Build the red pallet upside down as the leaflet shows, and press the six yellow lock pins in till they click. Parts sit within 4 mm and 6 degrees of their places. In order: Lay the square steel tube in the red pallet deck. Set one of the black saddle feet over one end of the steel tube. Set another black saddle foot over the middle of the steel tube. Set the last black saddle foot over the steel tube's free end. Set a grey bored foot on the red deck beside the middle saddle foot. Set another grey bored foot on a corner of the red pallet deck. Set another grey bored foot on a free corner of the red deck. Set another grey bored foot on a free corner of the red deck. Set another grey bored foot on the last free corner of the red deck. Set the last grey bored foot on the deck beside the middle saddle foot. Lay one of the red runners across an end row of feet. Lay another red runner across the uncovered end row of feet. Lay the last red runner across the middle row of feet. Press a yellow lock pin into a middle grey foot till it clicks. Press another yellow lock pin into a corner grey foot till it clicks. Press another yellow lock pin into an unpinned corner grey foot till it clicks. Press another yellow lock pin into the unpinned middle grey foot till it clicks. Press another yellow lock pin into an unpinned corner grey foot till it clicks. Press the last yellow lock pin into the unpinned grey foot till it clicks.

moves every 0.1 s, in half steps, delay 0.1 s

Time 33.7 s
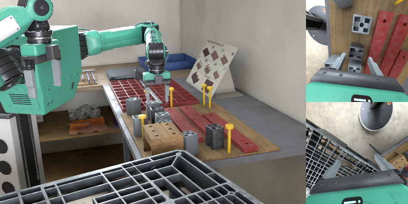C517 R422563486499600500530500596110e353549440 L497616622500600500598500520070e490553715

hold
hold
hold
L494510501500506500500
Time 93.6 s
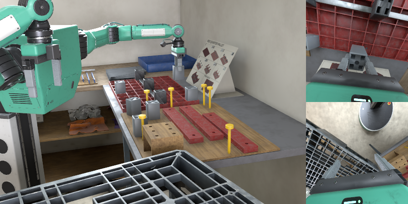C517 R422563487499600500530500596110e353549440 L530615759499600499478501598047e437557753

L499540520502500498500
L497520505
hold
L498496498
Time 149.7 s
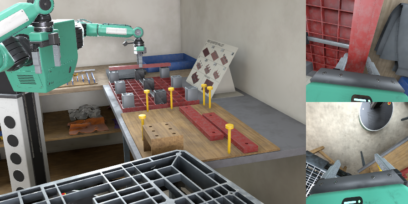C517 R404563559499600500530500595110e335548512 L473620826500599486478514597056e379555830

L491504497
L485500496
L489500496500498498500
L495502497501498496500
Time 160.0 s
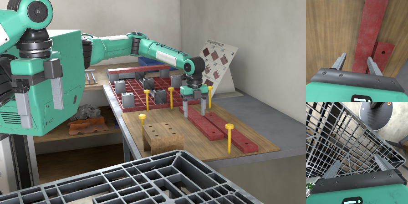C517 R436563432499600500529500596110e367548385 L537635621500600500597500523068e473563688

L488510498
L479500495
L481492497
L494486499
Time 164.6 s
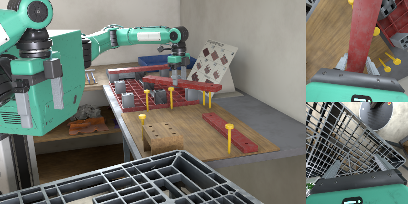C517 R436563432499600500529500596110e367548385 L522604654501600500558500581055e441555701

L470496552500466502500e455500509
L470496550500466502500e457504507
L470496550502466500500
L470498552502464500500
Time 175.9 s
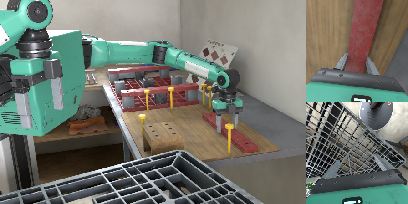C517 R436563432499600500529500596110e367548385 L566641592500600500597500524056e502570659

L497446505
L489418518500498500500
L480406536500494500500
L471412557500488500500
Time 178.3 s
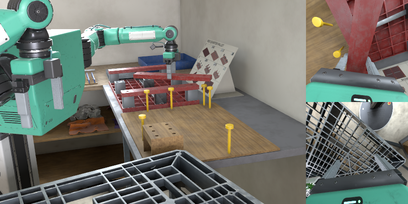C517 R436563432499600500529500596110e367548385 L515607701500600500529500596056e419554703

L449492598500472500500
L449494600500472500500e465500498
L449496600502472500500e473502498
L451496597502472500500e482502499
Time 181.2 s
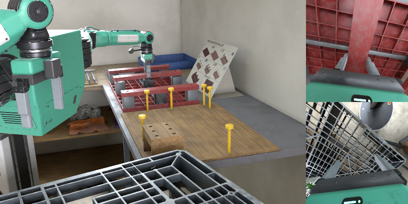C517 R436563432499600500529500596110e367548385 L486619759499600504477496597056e410555702

L494500491522500500500
L497506496
L504508501
L512502502
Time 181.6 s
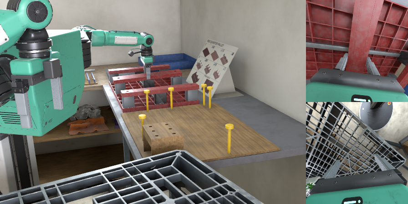C517 R436563432499600500529500596110e367548385 L487621758499599514477486596056e408554702

L508500501499500504500
L500502500
L495500505500500502500
L491498510498500500500
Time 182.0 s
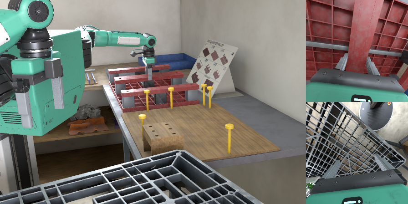C517 R436563432499600500529500596110e367548385 L488622759497599513478486597056e410554702

L495500507489500498500
L496502501481500495500
L497504496483500495500
L497504496489498496500
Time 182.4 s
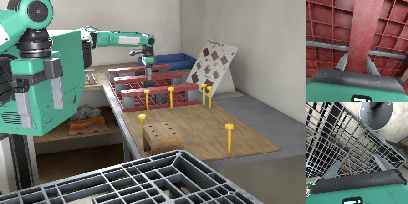C517 R436563432499600500529500596110e367548385 L487623760500600502478498597056e413556703

hold
L496500499
hold
hold
L498502498500500500512
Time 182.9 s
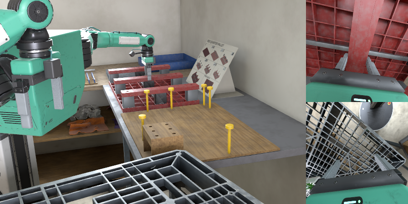C517 R436563432499600500529500596110e367548385 L487623759500600500477500597056e414556703

hold
hold
hold
L498492500
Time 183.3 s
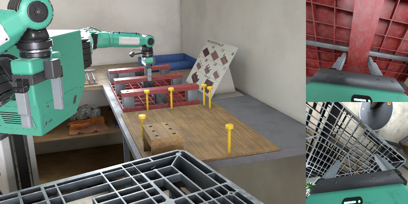C517 R436563432499600500529500596110e367548385 L487624759500600500477500597068e414557703

L498472498
L497452494
L496438474
L497434448500498500500e463494496
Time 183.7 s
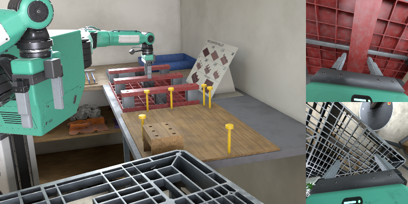C517 R436563432499600500529500596110e367548385 L487617758500600500477500597068e411554703

L497442421500494500500
L496456403500492500474
L497468395500490500500
L496474391498490500500
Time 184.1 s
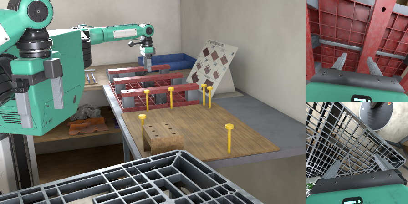C517 R436563432499600500529500596110e367548385 L487606740500600501473499596051e401553701

L498480391498490500500e468500493
L498486391498490500500e475504494
L498486389498490500500e481502495
L498486389498490498500e487500496
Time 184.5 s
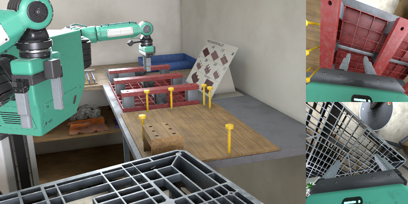C517 R436563432499600500529500596110e367548385 L487602717500600501465499594042e394553699

L498490389498490498500e491500497
L498492389498490500500e500500500
L498498389498490500500e504498501
L498504389498490500500e515502504
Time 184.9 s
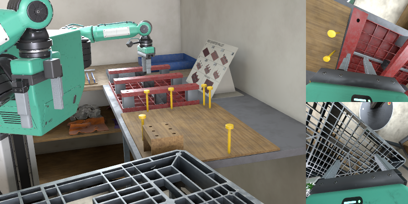C517 R436563432499600500529500596110e367548385 L487600693500600501458499591042e394552699

L499514393498492500500e517500505
L499524405498494500500e523498506
L498532436498496500500e517506505
L499534468
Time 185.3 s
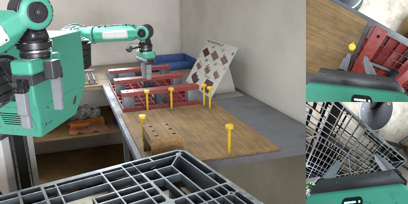C517 R436563432499600500529500596110e367548385 L486604671500600501453499588042e398552700

L498528488
L497516496
L498508500
L498504500
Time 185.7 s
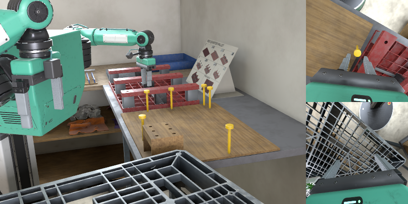C517 R436563432499600500529500596110e367548385 L486609669500600500453500588042e398552700

L498502500
L498502500
hold
hold
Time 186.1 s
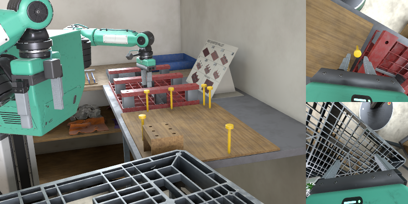C517 R436563432499600500529500596110e367548385 L486610669500600500453500588042e398552700

hold
hold
hold
L498500500
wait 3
L494514499
L491528497
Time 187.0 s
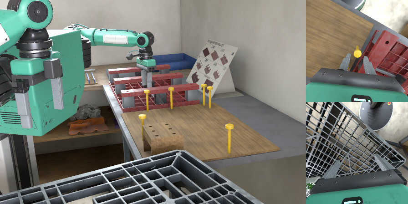C517 R436563432499600500529500596110e367548385 L486612669500600500453500588042e398552700

L494530499
L496524501
L498514500
hold
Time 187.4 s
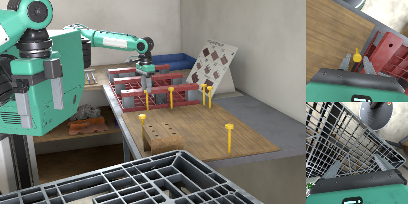C517 R436563432499600500529500596110e367548385 L486617668500600500453500588042e398551700

L498498500
L498496500500500500460
L498498500500500500460
L498498500500500500462
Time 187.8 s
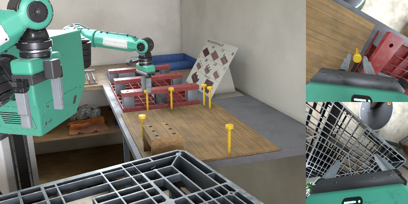C517 R436563432499600500529500596110e367548385 L486617668500600500453500588026e398551700

hold
hold
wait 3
L498478500e496508501
Re500500500 L498454500
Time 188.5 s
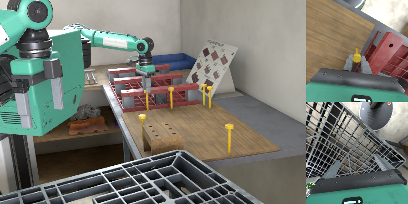C517 R436563432499600500529500596110e367548385 L486615669500600500453500588025e398552700

L496428503e494504499
L493412507500498500500
L484410527500492500500
L474422549500486500500
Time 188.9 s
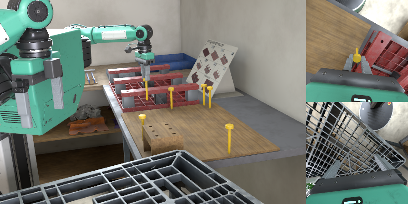C517 R436563432499600500529500596110e367548385 L484598671500600500451500587025e395552700

L463436569500478500500e453474483
L459450582500470500500e444464479
L457462586500466500500e450478480
L457470586500464500500e454490481
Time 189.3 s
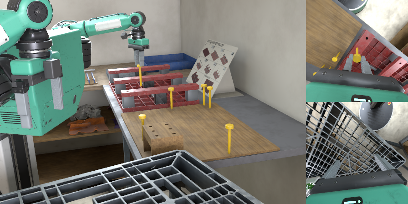C517 R436563432499600500529500596110e367548385 L476586688500600500434500575025e384547696

L455478586500464500500e461494482
L455482586500464502500
L455484586502464502500
L457486586502466500500
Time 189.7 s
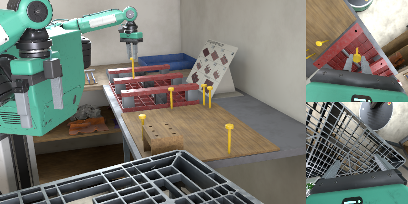C517 R436563432499600500529500596110e367548385 L467582707500600500416500554025e377545692

L455488586502466500500
L455490586502466500500e487494492
L457492586502464500500e491500495
L457496586500464500500
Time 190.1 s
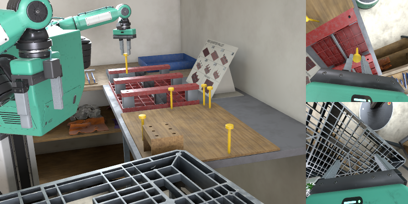C517 R436563432500600500529500596110e367548385 L458580726500600500405500530025e373544690

L457500586500466500500
L459506584502468500500
L462518577502474502500
L466530566502484502500
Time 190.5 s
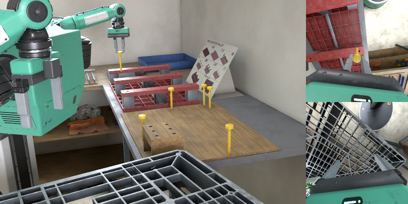C517 R436563432500600500529500596110e367548385 L449582745500600500400500507025e374543691

L480538540502492500500
L492536515
L498526502500500500500
L500516498
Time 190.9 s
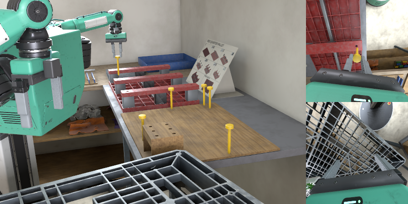C517 R436563432500600500529500596110e367548385 L446590750500600500400500503025e374546691

L500508498
L498504498
hold
hold
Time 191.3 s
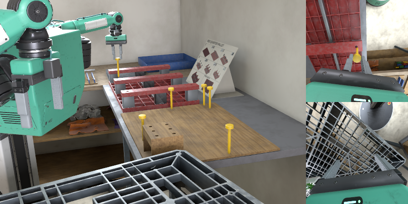C517 R436563432500600500529500596110e367548385 L446591750500600500400500503025e374547691

hold
L500500500
hold
L502508498
L506516497498500498500
L504516499
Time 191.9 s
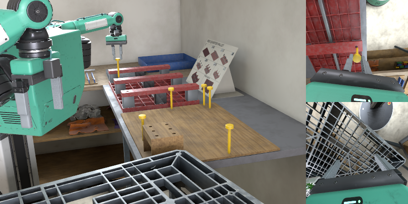C517 R436563432500600500529500596110e367548385 L447593750500600500400500503025e375548691

L500514500
L500514500
L500514498
L498514498
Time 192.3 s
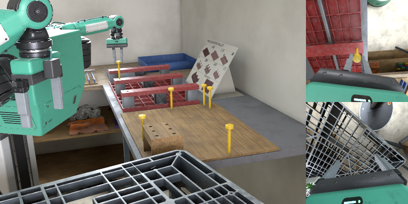C517 R436563432500600500529500596110e367548385 L447597750501600499400501503025e375549692

L498516498
L498516500
L500514500
hold
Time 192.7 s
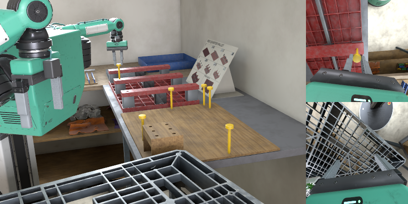C517 R436563432499600500529500596110e367548385 L447600750501600499400501503025e374550692

hold
L498498498
hold
L498502498
L500522500
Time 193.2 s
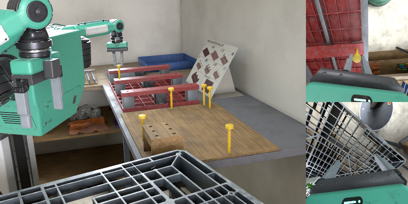C517 R436563432499600500529500596110e367548385 L447601750501600499400501503025e374551691

L500542500502500498500
L500550500
L498548500
L500554500e500526502
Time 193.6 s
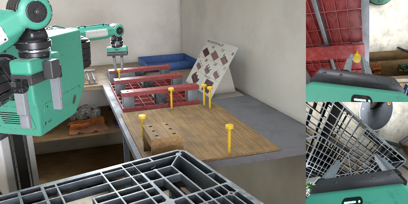C517 R435563431500600500529500596110e367548385 L447608749502600501400502503025e374553691

L501558504e503526504
L501554504e502520502
Re502500500 L501548504498500500500e502520502
L500546502
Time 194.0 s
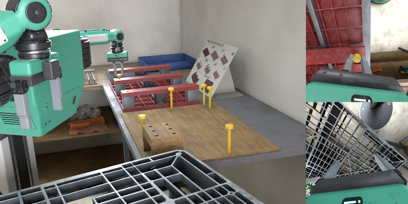C517 R435563431500600500529500596110e367548385 L447616750501600500400501503025e374557691

L500544502
L500542502
L500538502
L501540504
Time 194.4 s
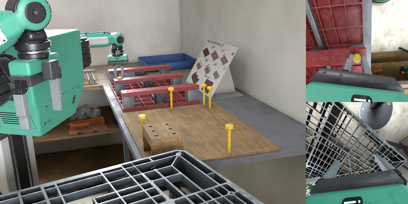C517 R435563430500600500529500596110e367548385 L447619750502600501400501503025e374558692

hold
hold
L500520502
L500502502
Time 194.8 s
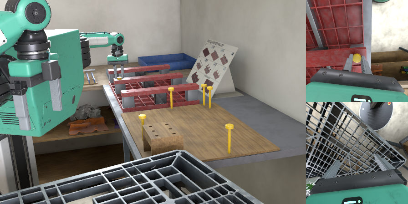C517 R435563431500600500529500596110e368548385 L447619750502600501400502503025e374558692

L500498502
L500496500
hold
hold
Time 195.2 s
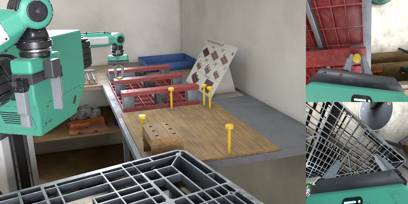C517 R436563432500600500529500596110e367548385 L447619750501600499400501503025e374558691

hold
hold
L500498500500500500515
hold
hold
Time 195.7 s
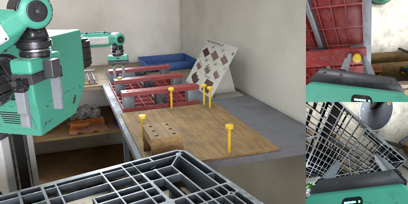C517 R436563432500600500529500596110e367548385 L447618750501600499400501503040e374557692

hold
L498496500
L500478498
L503458491
L517450467502504500500
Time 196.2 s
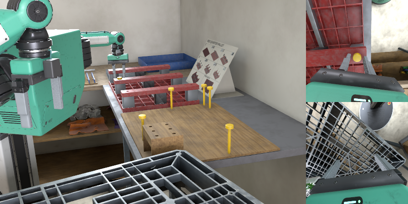C517 R436563432499600500529500596110e367548385 L447615750501600499400501503040e374555691

L531452440500506500500
L542460420500510500500e491492495
L548472411500514500500e498496498
L552482406500514500500e507498503
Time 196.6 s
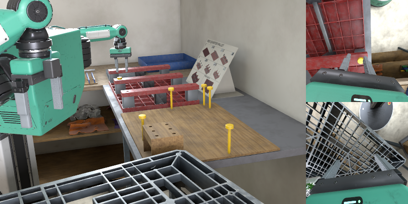C517 R436563432499600500529500596110e367548385 L455606736501600500400501509040e372553691

L551486404498514500500
L550488407498514500500
L552492406498514500500
L552494406500514500500e531502515
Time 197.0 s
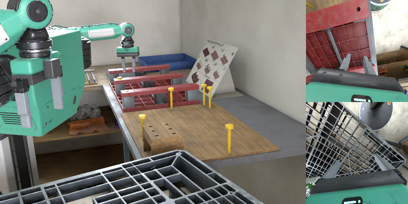C517 R436563432500600500529500596110e367549385 L466603715500600500402500520040e376551692

L551494404500514498500e537504516
L551494404498514498500e539502518
L552496406498516500500e554502521
L552496408500516500500e562502522
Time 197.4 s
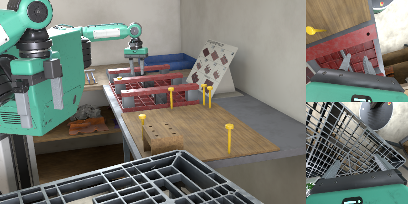C517 R436563432499600500529500596110e367548385 L477602694501600500405501530040e385552697

L552496406500514500500e564498522
L550496407498514500500e574500520
L550496407498514500500e582504519
L550496407500514500500e592502515
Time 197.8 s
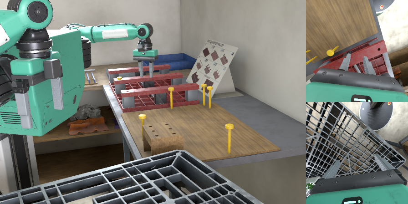C517 R436563432499600500529500596110e367548385 L489601674500600500409500541040e402552701

L549496405500514498500e595508513
L549496405498514498500
L550496407500514500500
L550498407500514500500
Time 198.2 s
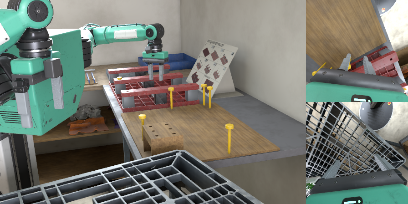C517 R436563432499600500529500596110e367548385 L500601653500600500414501550040e425553703

L552494406500514500500
L550494407500514500500
L550496407498516498500
L550496407498516498500
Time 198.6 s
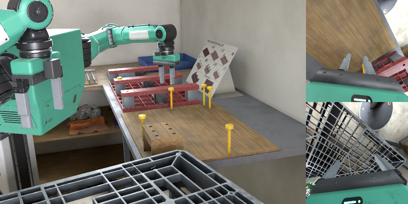C517 R436563432499600500529500596110e367548385 L512600632500600500420500560040e450555699

L552494406500514500500
L552494406500514500500
L549496405500514498500
L550496407500514498500
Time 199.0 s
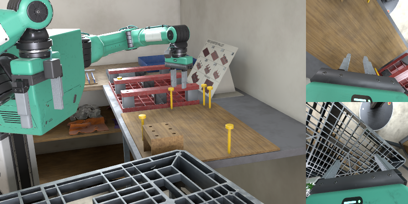C517 R436563432499600500529500596110e367548385 L524599611500600500427500568040e475557687

L550496407500514500500
L550496407500514500500e589500425
L550496407500514498500
L550494407500514498500
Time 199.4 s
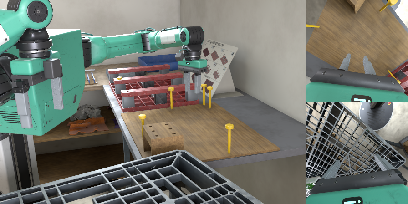C517 R436563432499600500529500596110e367549385 L535599591500600500434499576040e494558670

L550496407498516500500
L550500409498514500500
L550504409500514498500
L550508409500514498500
